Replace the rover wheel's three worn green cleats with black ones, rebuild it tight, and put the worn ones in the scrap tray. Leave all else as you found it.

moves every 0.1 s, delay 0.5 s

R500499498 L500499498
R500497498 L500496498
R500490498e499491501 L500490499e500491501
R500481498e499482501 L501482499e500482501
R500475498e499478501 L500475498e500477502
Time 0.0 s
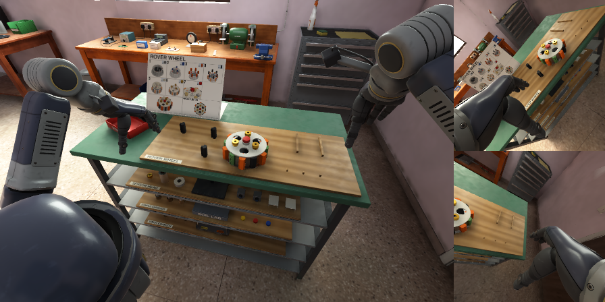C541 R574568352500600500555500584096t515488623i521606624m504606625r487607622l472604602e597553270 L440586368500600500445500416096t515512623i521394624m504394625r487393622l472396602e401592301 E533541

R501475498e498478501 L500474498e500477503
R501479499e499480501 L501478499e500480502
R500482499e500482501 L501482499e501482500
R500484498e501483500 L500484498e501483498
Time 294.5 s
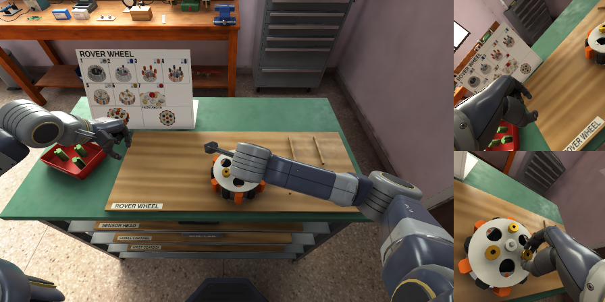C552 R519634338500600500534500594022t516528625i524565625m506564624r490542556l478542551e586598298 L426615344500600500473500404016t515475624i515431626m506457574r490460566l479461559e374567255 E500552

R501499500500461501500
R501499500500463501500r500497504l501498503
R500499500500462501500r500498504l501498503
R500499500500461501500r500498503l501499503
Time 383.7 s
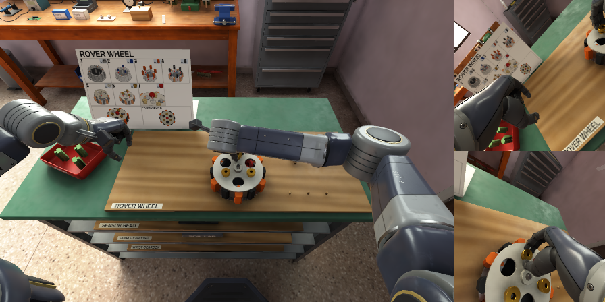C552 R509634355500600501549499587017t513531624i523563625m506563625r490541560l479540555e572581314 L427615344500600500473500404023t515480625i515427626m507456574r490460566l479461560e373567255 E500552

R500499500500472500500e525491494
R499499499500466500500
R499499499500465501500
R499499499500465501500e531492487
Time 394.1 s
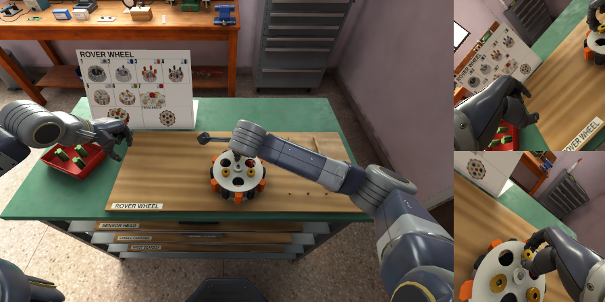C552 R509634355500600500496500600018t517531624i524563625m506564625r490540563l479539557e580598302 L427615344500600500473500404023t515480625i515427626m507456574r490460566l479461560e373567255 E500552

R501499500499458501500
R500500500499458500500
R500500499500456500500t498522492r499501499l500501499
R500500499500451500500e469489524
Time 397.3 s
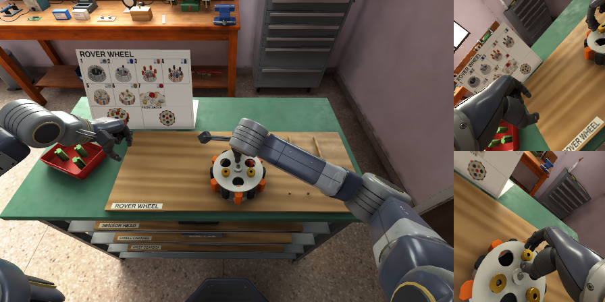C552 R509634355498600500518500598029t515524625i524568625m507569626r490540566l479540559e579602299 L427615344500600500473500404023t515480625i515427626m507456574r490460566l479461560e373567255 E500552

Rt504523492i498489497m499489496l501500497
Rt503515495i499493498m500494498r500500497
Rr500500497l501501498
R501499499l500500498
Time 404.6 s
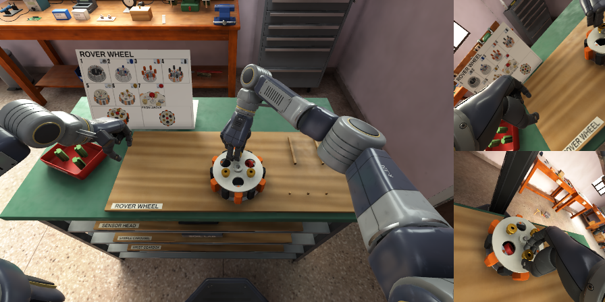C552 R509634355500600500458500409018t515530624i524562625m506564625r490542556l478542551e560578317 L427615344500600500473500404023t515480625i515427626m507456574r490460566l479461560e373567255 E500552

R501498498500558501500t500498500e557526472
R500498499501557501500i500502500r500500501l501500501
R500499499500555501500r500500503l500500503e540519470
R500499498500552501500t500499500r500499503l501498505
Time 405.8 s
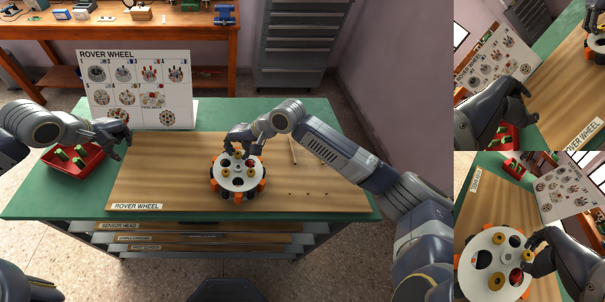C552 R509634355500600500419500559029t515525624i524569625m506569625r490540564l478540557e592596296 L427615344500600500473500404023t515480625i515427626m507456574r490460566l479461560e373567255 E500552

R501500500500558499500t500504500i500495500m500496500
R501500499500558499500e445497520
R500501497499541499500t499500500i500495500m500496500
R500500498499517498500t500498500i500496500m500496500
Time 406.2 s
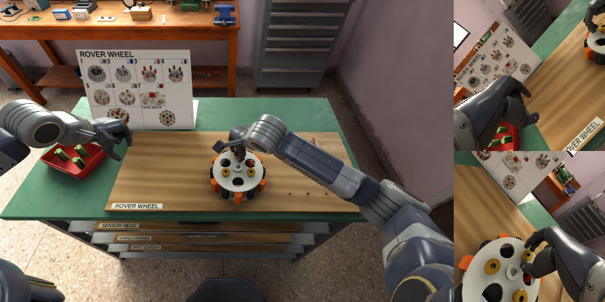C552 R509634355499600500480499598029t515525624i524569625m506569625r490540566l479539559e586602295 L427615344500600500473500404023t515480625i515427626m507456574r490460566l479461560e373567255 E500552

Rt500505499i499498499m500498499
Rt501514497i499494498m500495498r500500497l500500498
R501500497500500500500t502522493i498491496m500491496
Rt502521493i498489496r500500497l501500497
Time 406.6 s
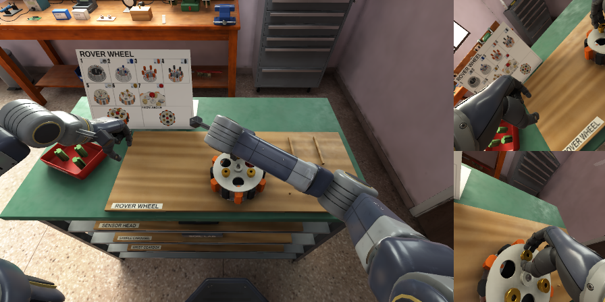C552 R509633355499600501559500581023t515527624i524564625m506566625r490540566l479539559e566604302 L427615344500600500473500404023t515480625i515427626m507456574r490460566l479461560e374567255 E500552

Rt501519494i498489497m500490496r500500497l501501497
R502499499500483500500t501513496i498491497m500492497r500500497
R502499500499458500500r500500497l500500498e539501489
R502499499499445500500t501514496i498492497r500500497l500500498
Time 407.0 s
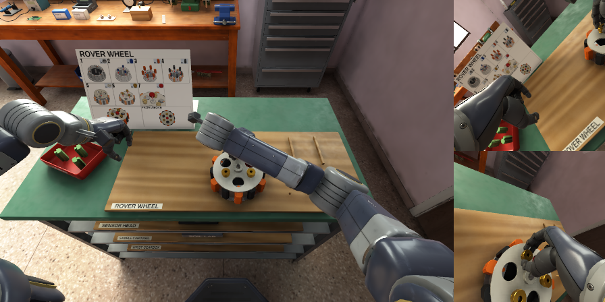C552 R509634355500600500565500576019t515529624i524563625m506565625r490540565l479539558e561603304 L427615344500600500473500404023t515480625i515427626m507456574r490460566l479461560e373567255 E500552

R501499499500442501500t501517495i499491498l500500498e550498481
R501499499500443501500t500520494i499490497m500491497r500501497l500501498
R501499499501446501500t500521493i498489496l500501498e537488488
R501499499501449501500m499490496
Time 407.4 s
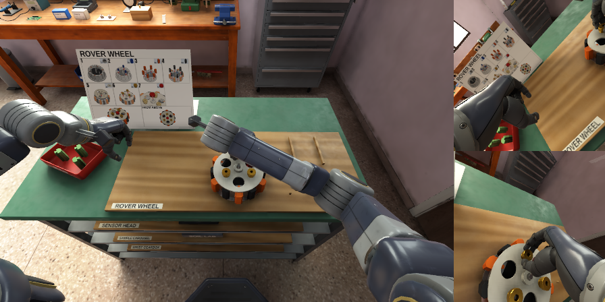C552 R509634355500600500549500587018t515530624i524562625m506564625r490540561l479540555e564604303 L427615344500600500473500404023t515480625i515427626m507456574r490460566l479461560e374567255 E500552

R501498499500453501500r499501499l500501499
R501498500500455501500
R501498500500454501500
R501498500500453501500t500520493r500502499
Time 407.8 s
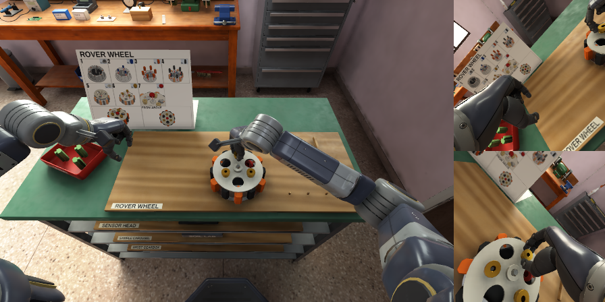C552 R509634355501600499466501594018t516530624i524562625m506564625r490540558l479540552e584603296 L427615344500600500473500404023t515480625i515427626m507456574r490460566l479461560e373567255 E500552

R501498500500452501500
R501498500500448500500
R500498500500444500500
R500497500499442500500e448470534
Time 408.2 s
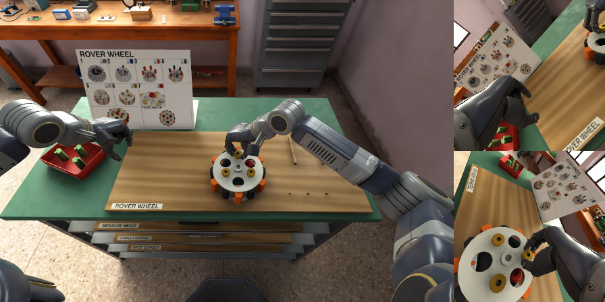C552 R509634355501600500408501540017t516530624i523562625m505563625r490541557l478541551e592595297 L427615344500600500473500404023t515480625i515427626m507456574r490460566l479461560e373567255 E500552

R500497499499442500500
R499497499500441500500
R499497499499448500500
R499496498499471500500
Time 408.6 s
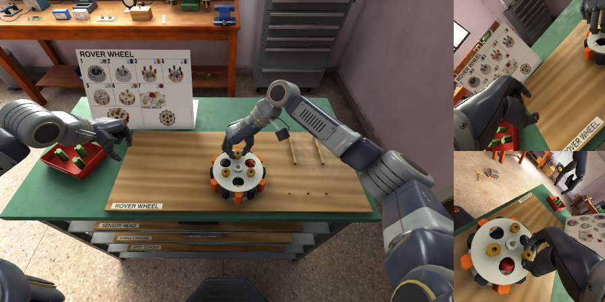C552 R509634355501600500403501474017t515531624i524562625m505564625r490543556l478541551e584590305 L427615344500600500473500404023t515480625i515427626m506456574r490460566l479461560e373567255 E500552

R500497498500491500500
hold
Rt500519494i499489497
Rt499513496i499492498m501494498
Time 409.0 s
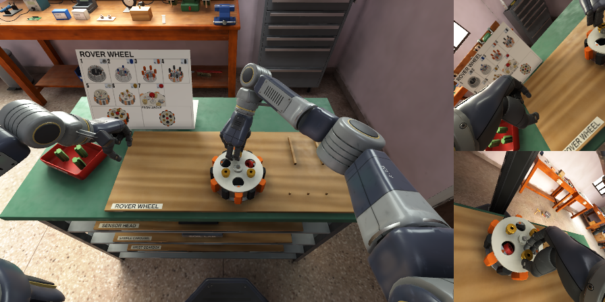C552 R509633355500600500458500409017t515531624i524562625m505564625r490543556l478541551e560578317 L427615344500600500473500404023t515480625i515427626m507456574r490460566l479461560e373567255 E500552

hold
Ri498493498
Rt501513496m500493497
R500498498
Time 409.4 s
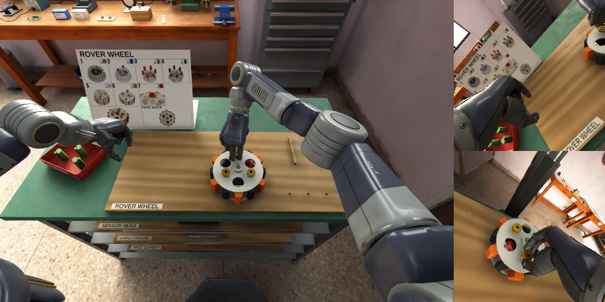C552 R509633355500600500473500404017t515531624i524562625m505564625r490543556l478541551e551575318 L427615344500600500473500404023t515480625i515427626m507456574r490460566l479461560e373567255 E500552

R500496499t501511497i499494498
R501495499t501512497
R501495498t501513496i499493498
R501496498t501511497i499494498m500494497
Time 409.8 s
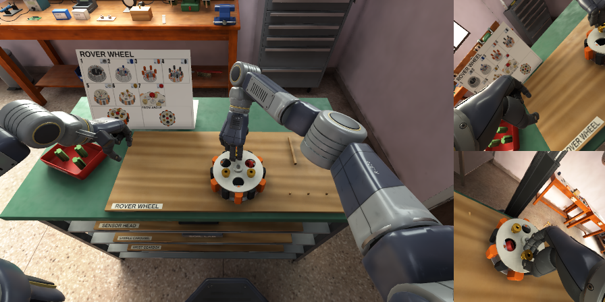C552 R509633355500600500473500404018t514530624i524562625m506564625r490543556l478541551e551575318 L427615344500600500473500404023t515480625i515427626m507456574r490460566l479461560e373567255 E500552

Rm500495498
hold
Ri498495499
hold
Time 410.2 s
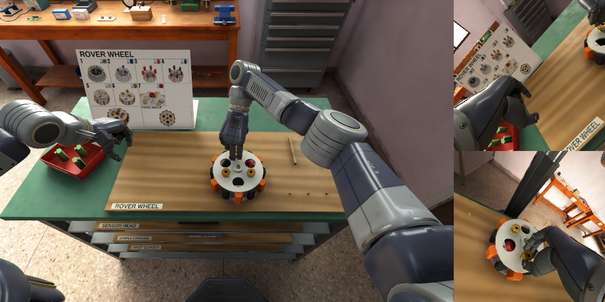C552 R509632355500600500473500404018t514530624i524562625m506564625r490543556l478541551e551575318 L427615344500600500473500404023t515480625i515427626m507456574r490460566l479461560e373567255 E500552

hold
hold
R501499498
hold
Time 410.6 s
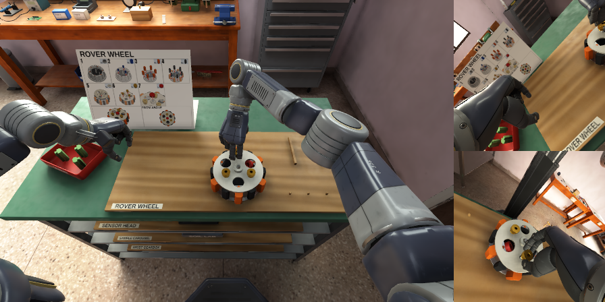C552 R509631355500600500473500404018t514530624i525562625m506564625r490543556l478541551e551574318 L427615344500600500473500404023t515480625i515427626m507456574r490460566l479461560e373567255 E500552

hold
R503494498500502500500
R506489498500506500500t502510497i499494498e512496501
R514491499500519500500e533503497
R524496499500534500500e553514490
R531499499500543501500t502512497m500494498e564520481
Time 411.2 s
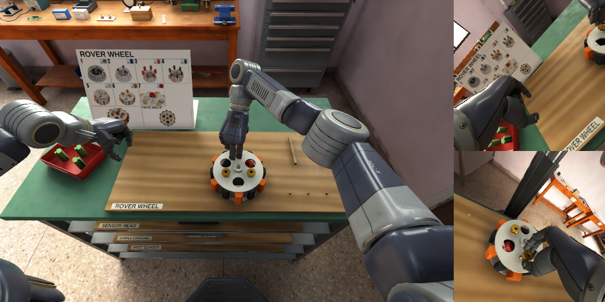C552 R509631355500600500473500404019t514530624i524562625m506564625r490543556l478541551e551574318 L427615344500600500473500404023t515480625i515427626m507456574r490460566l479461560e373567255 E500552

R533499499500547501500e563522473
R533499499500548501500t502513497i499493498e558523466
R532499499500548500500t501515496m500493497e551522461
R532499499500548500500t501516495i498492497e544521458
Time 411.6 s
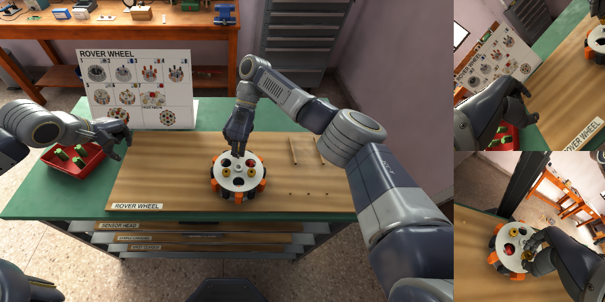C552 R513628355501600500454500411019t515529624i524562625m506564625r490543556l478541551e560574318 L427615344500600500473500404023t515480625i515427626m507456574r490460566l479461560e374567255 E500552

R531500499500547500500m500492497e536519457
R528506500500541501500e526517461
R523513500500534501500e516517467
R514526499500522500500e506518476
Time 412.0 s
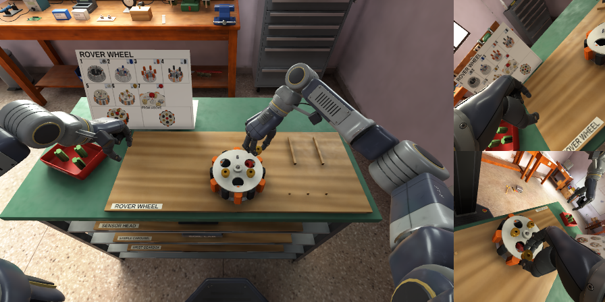C552 R527628355500600500407500463018t515530624i524562625m506564625r490543556l478541551e586584306 L426615344500600500473500404023t515480625i515427626m507456574r490460566l479461560e373567255 E500552

R506536499500511500500e498518484
R502537499
R501531499
R501522499
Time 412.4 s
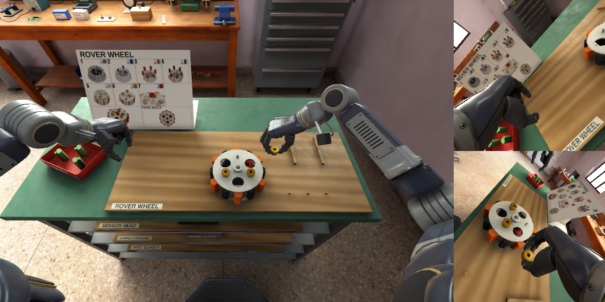C552 R540630356499600500404499529018t515530624i524562625m506564625r490543556l478541551e603593288 L426615344500600500473500404023t515480625i515427626m507456574r490460566l479461560e373567255 E500552

R500513498t501510498i499495499m500495499
R500506498t500503499i500498499m500498499
R501502499t500499500i500501500m500501500
Rt500498500i500502500m500502500
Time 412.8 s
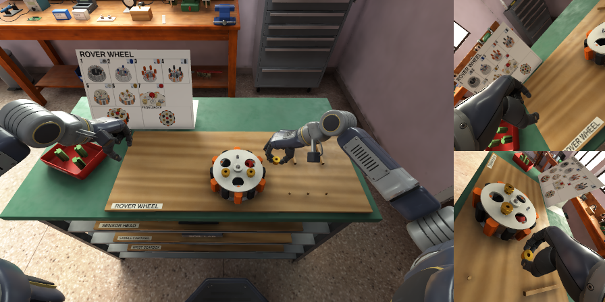C552 R542645355499600500410499543018t515530624i524562625m506564625r490543556l478541551e603600279 L427615344500600500473500404023t515480625i515427626m507456574r490460566l479461560e373567255 E500552

Rt500497500i500503500m500503500
Rt500496500i500504500m500504500
Rt500494500i500508500m500506500r500498504l500500503
Ri500506500r500499504l500499503
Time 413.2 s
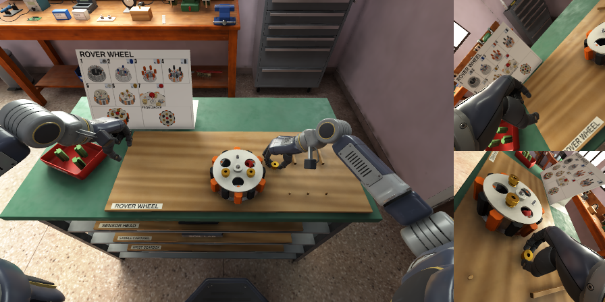C552 R542650355499600500410499543020t515529624i524563625m506565625r490543556l478541551e601604278 L426615344500600500473500404023t515480625i515427626m507456574r490460566l479461560e373567255 E500552

Rr500498507l501498506
R499499500r500500504
Rr500500503l500500503
Rr500500502l500500502
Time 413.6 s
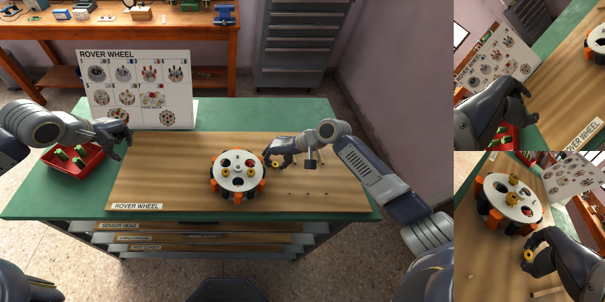C552 R543650355499600500410499543027t515525624i524567625m506569625r490543556l478541551e601604278 L427615344500600500473500404023t515480625i515427626m507456574r490460566l479461560e373567255 E500552

Rr500500502
hold
Rr500499501l501500501
R500496499r500499501
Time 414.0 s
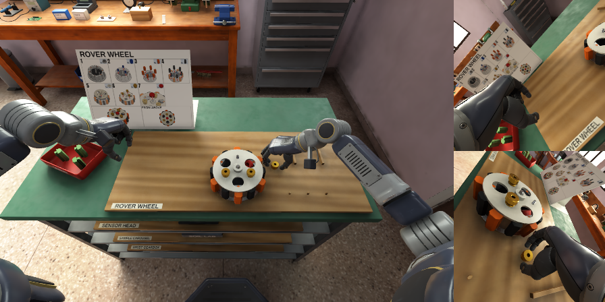C552 R542650356499600500410499543035t515522624i524572625m506572625r490541563l479539557e601604278 L427615344500600500473500404023t515480625i515427626m507456574r490460566l479461560e373567255 E500552

R500490499
R500479499r500500501
R501468499e508485507
R499463498500501500500
R497463497500504500500
R491469495500511500500t500499500i500502500m500501500
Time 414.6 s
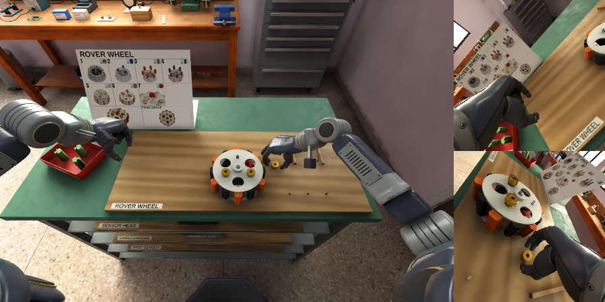C552 R542649356499600500410499543036t515521624i524572625m506572625r490540565l479539559e601603278 L427615344500600500473500404023t515480625i515427626m507456574r490460566l479461560e373567255 E500552

R482479492500520500500
R472489487499529500500i500501500e492511500
R465496484499537500500e473530501
R462499484500542500500e462533508
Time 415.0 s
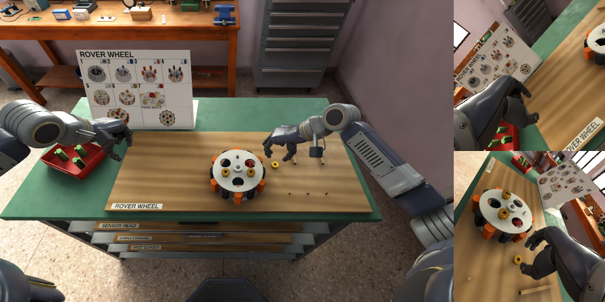C552 R542636355499600500410499545036t515521624i524572625m506572625r490540566l479540559e604598280 L426615344500600500473500404023t515480625i515427626m507456574r490460566l479461560e373567255 E500552

R461499484500543500500e460521519
R461499484500543500500e455511529
R460500484501544499500e446504535
R461500483501544499500e441495539
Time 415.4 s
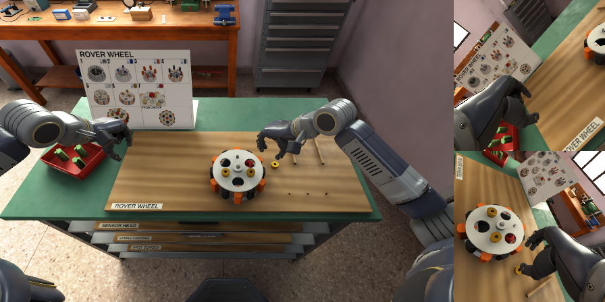C552 R532628351500600500431500573038t515521624i524573625m506573625r490540566l479540559e604598280 L426615344500600500473500404023t515480625i515427626m507456574r490460566l479461560e373567255 E500552

R464500484500540499500e440492533
R469499487500532500500e451481531
R479500490500521500500e477461535
R492500494500513500500e492462528
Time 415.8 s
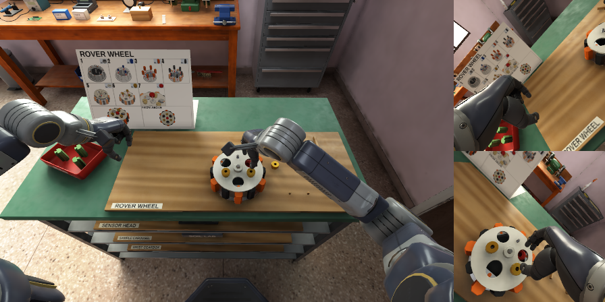C552 R515627345499600500490500599038t515521624i524573625m506573625r490540566l479540559e587609288 L427615344500600500473500404023t515480625i515427626m507456574r490460566l479461560e373567255 E500552

R499500497499507500500e496479514
hold
hold
hold
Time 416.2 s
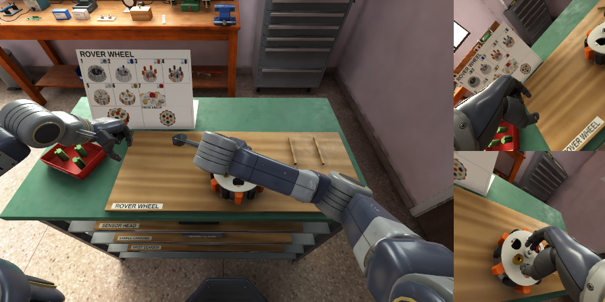C552 R500627339500600501545499589038t515521624i524573625m506573625r490540566l479540559e562600306 L427615344500600500473500404023t515480625i515427626m507456574r490460566l479461560e374567255 E500552

R501503499t500501500i500499500m500499500
R501508499t501507499i499497500m500497499r500500499
R501511499t500503500i500498500m500497500r500499500
R501512499t501506499i500498499m500497499r500500499
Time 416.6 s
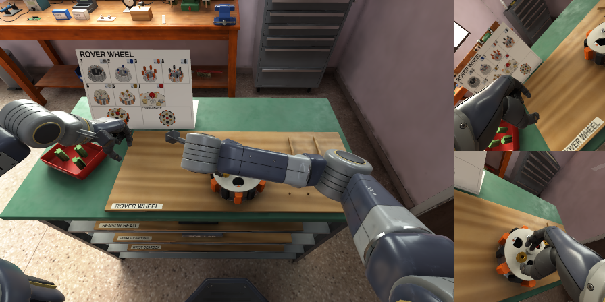C552 R499627338500600500550500586038t515521624i524573625m506573625r490540566l479540559e561594310 L427615344500600500473500404023t515480625i515427626m507456574r490460566l479461560e373567255 E500552

R501510499t501514497i499493499m500493498r500500497l500500498
R501508499t500504501i500494501m500495501r500501500l500499500
R501504499t500497501i500501501m500501501r500500501
R501502499t500504499i500501500m500499500r500500501l501500500
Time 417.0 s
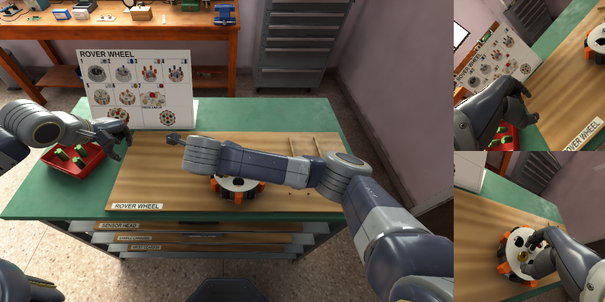C552 R499630338500600500550500587033t515524624i523571625m506572625r490540566l479540559e561595309 L427615344500600500473500404023t515480625i515427626m507456574r490460566l479461560e373567255 E500552

R501501499t501519494i499493497m500491496r500500497l500500498
Rt502526491i499486496m499486495l501500497
Rr500500497
Ri499490498r500500497l501501497
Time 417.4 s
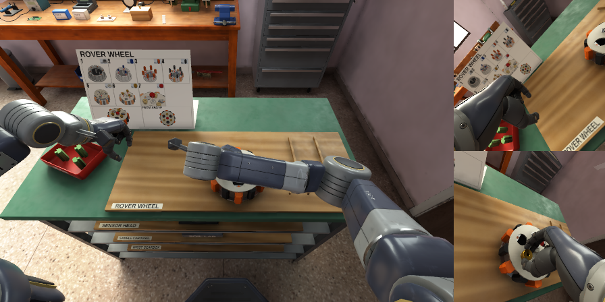C552 R499634338500600500550500587022t516530624i523566625m506567625r490540565l479539559e562597308 L427615344500600500473500404023t515480625i515427626m507456574r490460566l479461560e374567255 E500552

Rm500488496
Ri498492497r500500497l500500498
Rt502523491r500500497l500500498
hold
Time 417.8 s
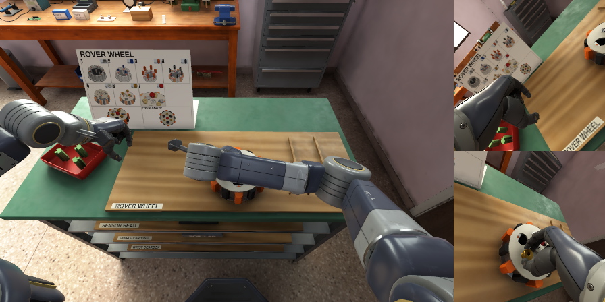C552 R499635338500600500550500587017t516532623i523564624m506565624r490540563l479539557e562598308 L427615344500600500473500404023t515480625i515427626m507456574r490460566l479461560e374567255 E500552

R501500499500498500500
R502500499500486500500r499501498l500501499e515494501
R502499500500473500500
R502499500500467500500
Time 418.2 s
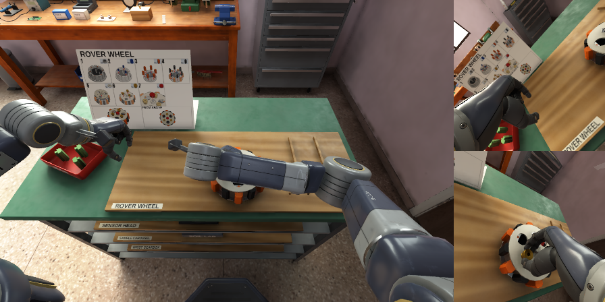C552 R499634338500600500550500587017t516532623i523563624m506565625r490540560l479539554e562598308 L427615344500600500473500404023t515480625i515427626m507456574r490460566l479461560e374567255 E500552

R502499500500465501500t498523491i499490497m500490496r500502499l500501499e537491494
R501499500500465501500
R500499500501468501500t491522491m501493497
R500499499501480501500e520492494
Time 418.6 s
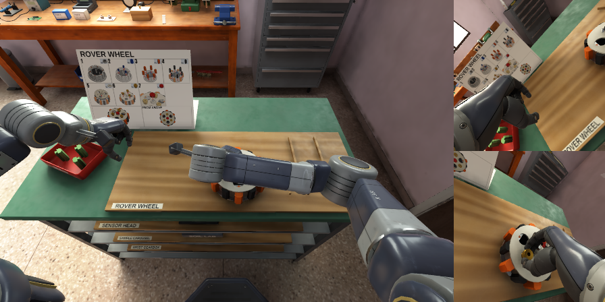C552 R499635338500600500537500593017t518532623i523564624m506564625r490541557l479540552e565597308 L427615344500600500473500404023t515480625i515427626m507456574r490460566l479461560e374567255 E500552

R500499500500492500500
R500499501500498500500t495522491m500489495
Ri499491497
R502500501500497500500t499522492i500493498
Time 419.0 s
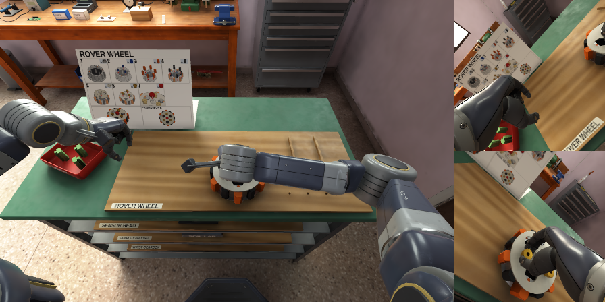C552 R499634338500600500487500599016t522533623i522565624m505562624r490542556l478541551e579593306 L427615344500600500473500404023t515480625i515427626m507456574r490460566l479461560e373567255 E500552

R502500501500478500500
R502500501500459500500t500521493i499494499m499489496e531480491
R502500501500456501500t500521493i499495499m499490496e528467497
R501500501500460501500
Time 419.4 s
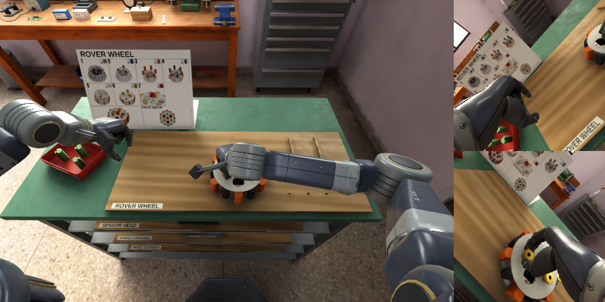C552 R499634338500600500474500597017t515532623i523563624m507565625r490542556l478541551e585591304 L427615344500600500473500404023t515480625i515427626m507456574r490460566l479461560e374567256 E500552

R501500501500462501500
R501500502500463501500
R501500502500464501500
R500500502501463501500
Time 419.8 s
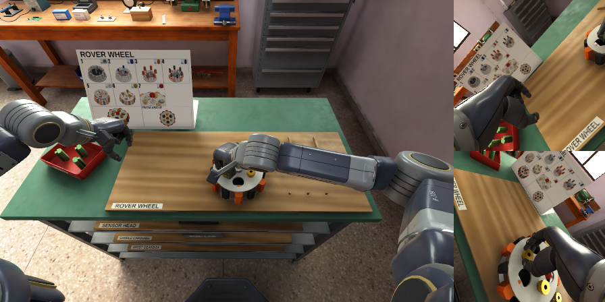C552 R499635338501600500438501578017t514531623i524563624m507565625r490542556l478541551e591587303 L427615345500600500473500404023t515480625i515427626m506456574r490460566l479461560e373567256 E500552

R500500501500460501500
R499500501500457501500t500520493e474507514
R499500501500452500500
R499500501500449500500
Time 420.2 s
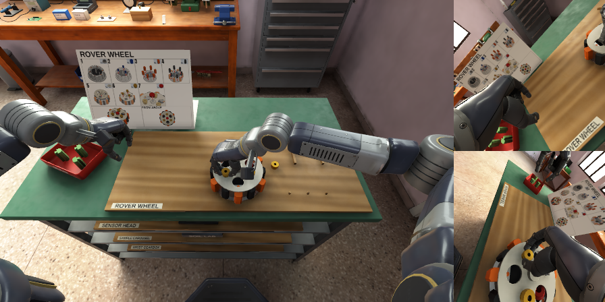C552 R499634338501600499405501532017t515532624i524563625m506565624r490542556l478541551e596576303 L427615345500600500473500404023t515480625i515427626m507456574r490460566l479461560e373567256 E500552

R498500500500448501500e450493523
R498500499500447500500e446484522
R498500499500447500500e441482519
R498500498499449500500t499516495i499495499m500492498
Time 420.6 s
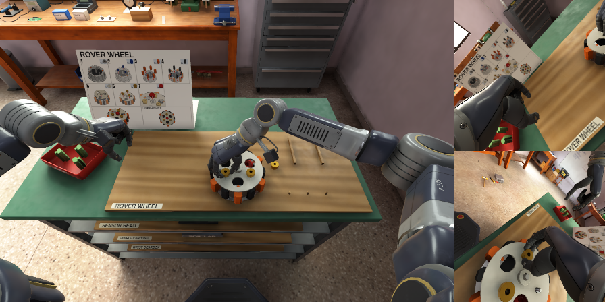C552 R499635338500600500404500471017t516532624i524563625m506565624r490542556l478541551e589579307 L426615345500600500473500404023t515480625i515427626m507456574r490460566l479461560e373567256 E500552

R498499498499469500500t499506498i500498499m500497499
R499499498500494500500t500499500i500501500m500501500
R500500497501522500500t499498500i500502500m500502500e519503499
R500500497500545500500t499497500i500503500m500503500
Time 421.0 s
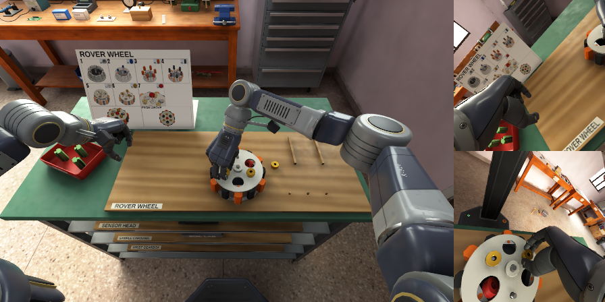C552 R499634338500600500453500412017t516532624i524563625m506565624r490542556l478541551e570575316 L426615344500600500473500404023t515480625i515427626m507456574r490460566l479461560e373567255 E500552

R501500498500556500500e555512486
R501500499500558501500m500501500
R501499499500557501500i499500500e553507477
R500498498500555501500i500499500m500499500
